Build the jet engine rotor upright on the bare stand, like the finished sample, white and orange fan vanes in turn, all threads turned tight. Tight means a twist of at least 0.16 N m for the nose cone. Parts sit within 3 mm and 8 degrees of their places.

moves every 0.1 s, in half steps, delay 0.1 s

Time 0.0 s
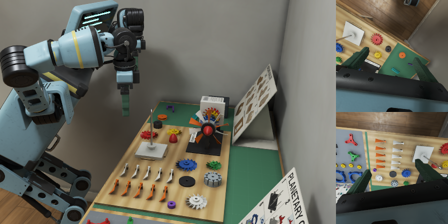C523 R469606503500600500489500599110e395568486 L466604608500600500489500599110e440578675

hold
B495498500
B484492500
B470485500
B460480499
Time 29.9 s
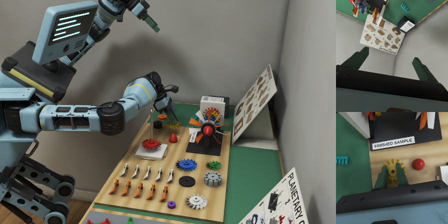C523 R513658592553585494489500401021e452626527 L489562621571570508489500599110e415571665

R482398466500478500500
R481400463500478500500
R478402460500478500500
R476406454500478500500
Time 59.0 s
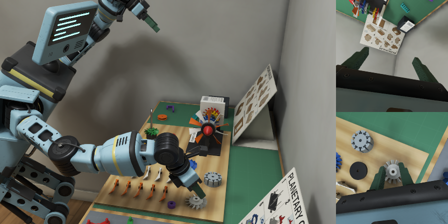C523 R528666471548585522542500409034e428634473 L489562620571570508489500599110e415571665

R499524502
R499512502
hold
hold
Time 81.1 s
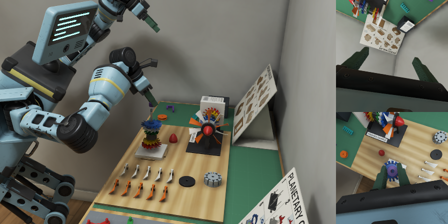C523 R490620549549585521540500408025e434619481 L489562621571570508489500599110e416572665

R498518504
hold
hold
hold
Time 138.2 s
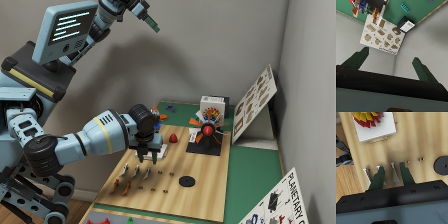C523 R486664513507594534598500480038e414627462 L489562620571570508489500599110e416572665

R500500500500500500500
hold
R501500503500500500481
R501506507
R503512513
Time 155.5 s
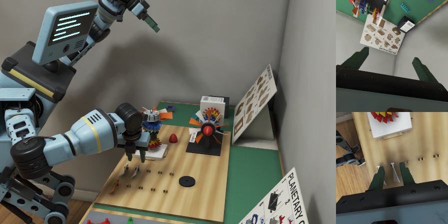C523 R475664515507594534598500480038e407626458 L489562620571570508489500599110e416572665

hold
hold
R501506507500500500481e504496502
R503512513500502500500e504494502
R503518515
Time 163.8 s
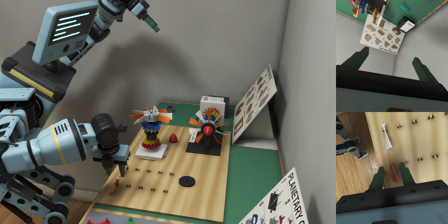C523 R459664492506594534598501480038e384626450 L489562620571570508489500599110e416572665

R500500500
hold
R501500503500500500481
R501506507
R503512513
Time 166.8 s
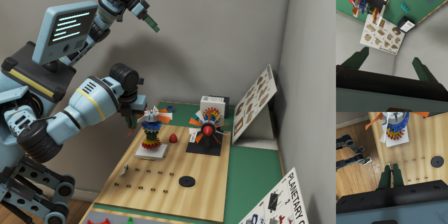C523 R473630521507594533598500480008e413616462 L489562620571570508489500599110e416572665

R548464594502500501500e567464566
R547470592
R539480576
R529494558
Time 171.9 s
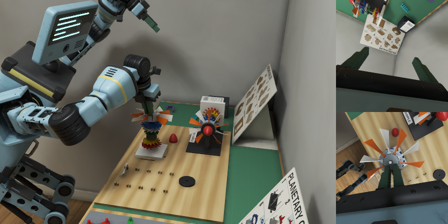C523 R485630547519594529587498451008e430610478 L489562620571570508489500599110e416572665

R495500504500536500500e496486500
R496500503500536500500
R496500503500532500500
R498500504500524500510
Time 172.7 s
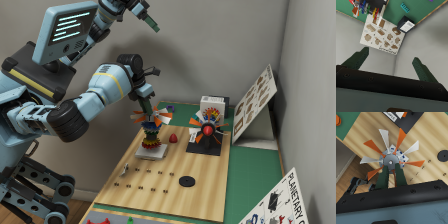C523 R484630548528594521565498424017e429607478 L489562620571570508489500599110e416572665

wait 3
R500484500499498502500
R498468499499494502500
R491448491502486501500
R483438476502480501521
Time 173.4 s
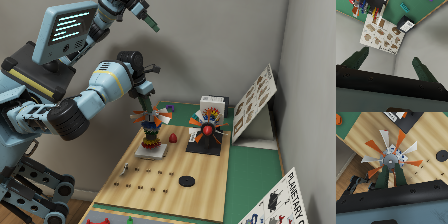C523 R484626548526594521567498426017e429605478 L489562621571570508489500599110e416572665

R472448454500478500500
R464472439500476500500
R467500442500480500500e459510457
R474518455500484500500e464516461
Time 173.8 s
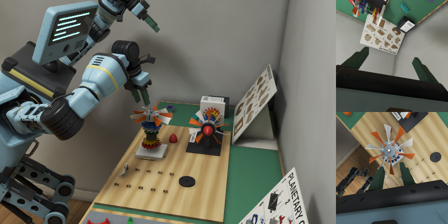C523 R479617539523594526577499437038e424605474 L489562621571570508489500599110e416572665

R482522470500488500500
R489522478500492500500
R486538475499488502500
R479562467499482502500
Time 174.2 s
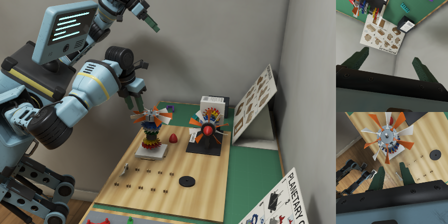C523 R474621532520594528583499444038e418608467 L489562620571570508489500599110e416572665

R476582463502478501500
R478594464502476501500
R481598468500474500500
R482600473500474500500
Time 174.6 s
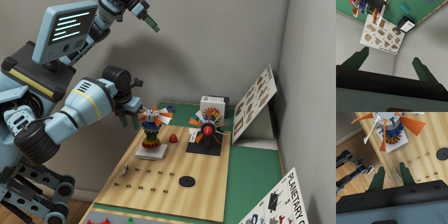C523 R469637524515594531591499458038e410617460 L489562620571570508489500599110e416572665

R485600477499476502500
R486592479499478502500
R489568483500484500500
R492542489500490500500
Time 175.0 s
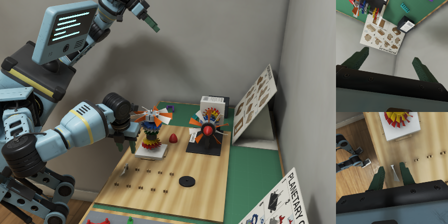C523 R466660519508594533597500477038e401625455 L489562620571570508489500599110e416572665

R496520494
R500506500500498500500
hold
R500498500
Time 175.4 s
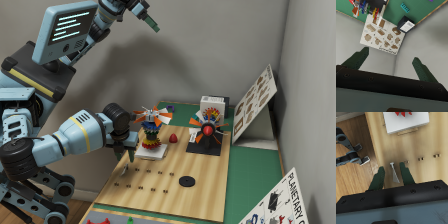C523 R465664517507594533598500480038e400626454 L489562620571570508489500599110e416572665

R500502500500500500481
R502512510
R503522520e512496504
R503528517
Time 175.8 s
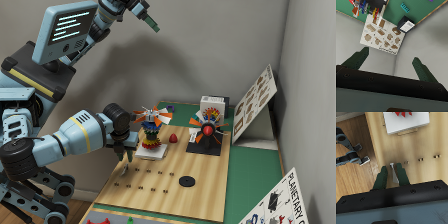C523 R465665518507594533598500480019e401626455 L489562620571570508489500599110e416572665

R502526510500500500500
R500518504
hold
hold
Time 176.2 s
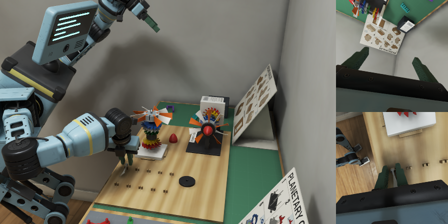C523 R465670521507594533598500480019e402626455 L489562620571570508489500599110e416572665

R499500502500500500481
hold
R500500500
hold
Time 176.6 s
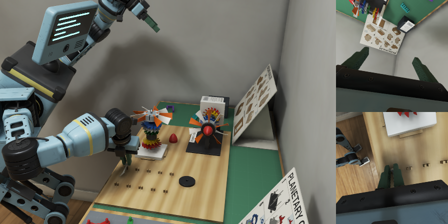C523 R465670521507594533598500480008e402626455 L489562620571570508489500599110e416572665

hold
hold
R500484500
R502464501
R504434505
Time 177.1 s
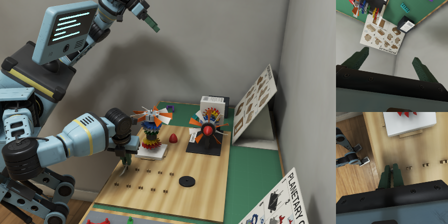C523 R465669521507594533598500480008e402626455 L489562620571570508489500599110e416572665

R508412511
R514398516
R516396522
R519396523e544458532
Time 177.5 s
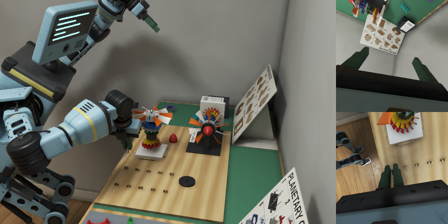C523 R468649524507594533598500480008e409620459 L489562620571570508489500599110e416572665

R520398526
R523400530
R526410533
R525434531
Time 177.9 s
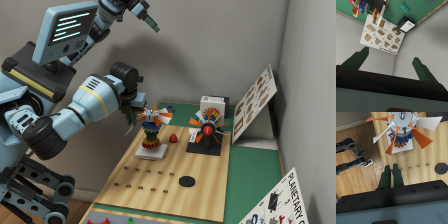C523 R472629529507594533598500480008e417613465 L489562620571570508489500599110e416572665

R520458526
R519472521
R519478523
R532488539
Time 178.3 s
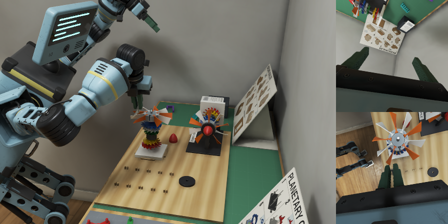C523 R476618534507594533598500480008e424607473 L489562620571570508489500599110e416572665

R542500553
R540522550
R530540538e516506517
R517542520
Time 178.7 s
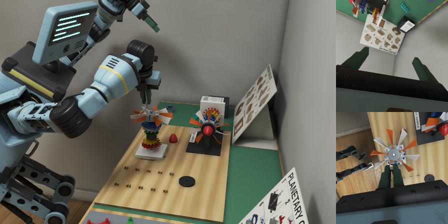C523 R484618544507594533598500480008e431605481 L489562621571570508489500599110e416572665

R506532505
R500520500
hold
hold
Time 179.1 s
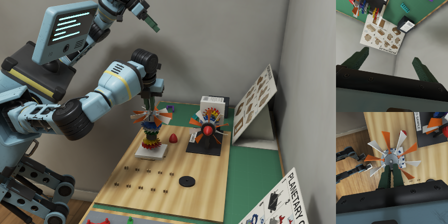C523 R486626546507594533598500480008e432608481 L489562620571570508489500599110e416572665

hold
R500502500501500503500
R501506498
R501510498501502503500
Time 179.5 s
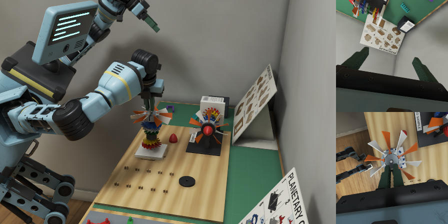C523 R486626546506594534598501480008e432608481 L489562620571570508489500599110e416572665

R500510500
R500510500
R500510500
R500512500
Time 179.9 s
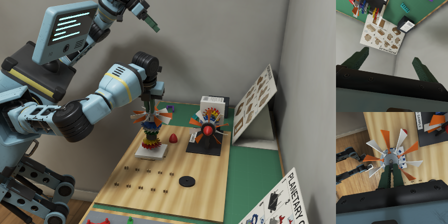C523 R486628546506594534598502479008e432609481 L489562620571570508489500599110e416572665

R500510500
R500506500500500500510
R500502500500500500509
hold
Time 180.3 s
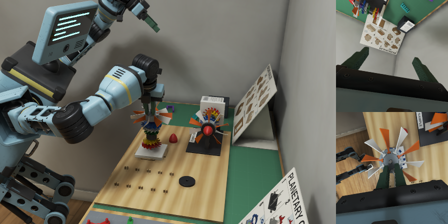C523 R486630546505594534598502479018e432610480 L489562620571570508489500599110e416572665

hold
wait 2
R500484500
R503466499503502499500
R511448488505506498500
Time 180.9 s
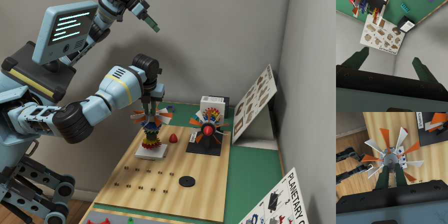C523 R486629546505594534598502479017e432609480 L489562620571570508489500599110e416572665

R522442471504508500540
R540450449505510498540
R556468430506510496540
R562492419506510496540
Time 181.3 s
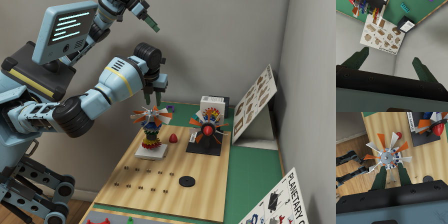C523 R491617540508593537596502474036e432605482 L489562621571570508489500599110e416572665

R557510424505510498527
R542520445503508499500
R527518464501504498500
R523520473501504498500
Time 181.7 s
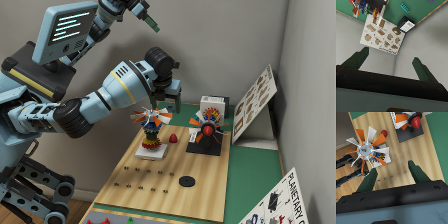C523 R502618525512591540595502467078e432606482 L489562620571570508489500599110e416572665

R524526470504506497500
R533546458504508497500e495514488
R538566448505508498500
R540582449506510496500
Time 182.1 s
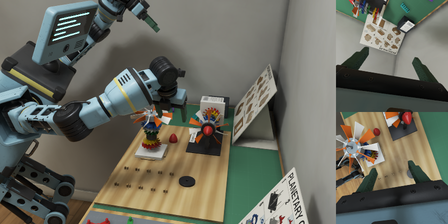C523 R508624518515590541593501464078e432609481 L489562621571570508489500599110e416572665

R537590454506512496500
R533594458506510496500
R530596464506510496500
R529596465505510496500
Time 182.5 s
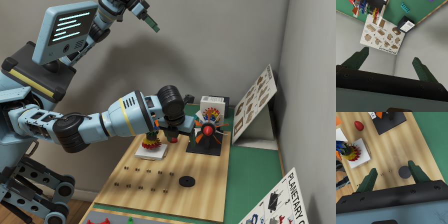C523 R516646507520587545590501457078e431620477 L489562620571570508489500599110e416572665

R525590468505510496500
R519570476505508496500
R513544484
R506520492501502498500
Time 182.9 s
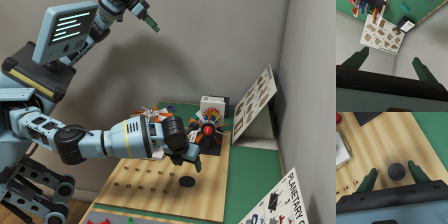C523 R521662501525585546587501451078e431626476 L489562620571570508489500599110e416572665

hold
hold
hold
R498508499500500500492
R498520499
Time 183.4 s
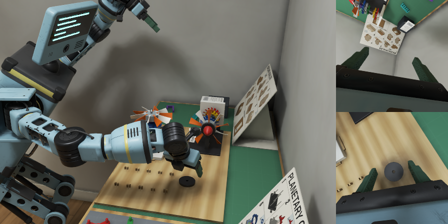C523 R522664500526585546587500451078e431628476 L489562620571570508489500599110e416572665

R498528499
R497532501499500502500
R498528499
R500522500
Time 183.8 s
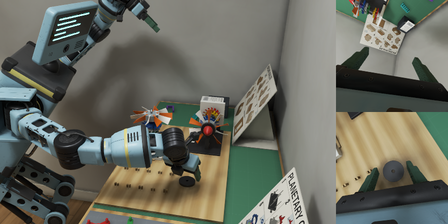C523 R521670500526585546587500451070e430630476 L489562620571570508489500599110e416572665

R500512500
hold
hold
R500500500500500500460
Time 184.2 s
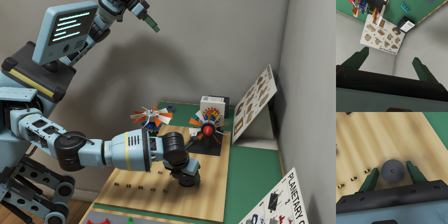C523 R521673500526585546587500451070e430631476 L489562620571570508489500599110e416572665

R500500500500500500460
R500500500500500500460
R500500500500500500490
R500500500500500500490
R500500500500500500490
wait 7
R498502499
hold
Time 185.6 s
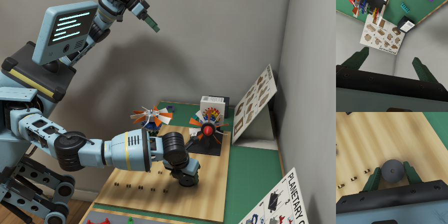C523 R521673500526585546587501451057e430631476 L489562620571570508489500599110e416572665

hold
R500502500
R500498500
R500486500
R499468502500498500500
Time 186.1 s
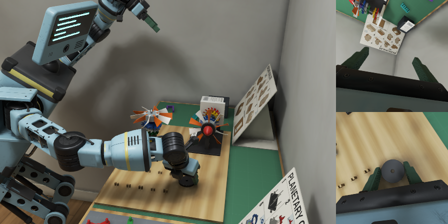C523 R521672500525585546587501451057e430631476 L489562620571570508489500599110e416572665

R495438509500494500500
R490414515500492500500
R483402525500490500500
R478404534500490500500e499454502
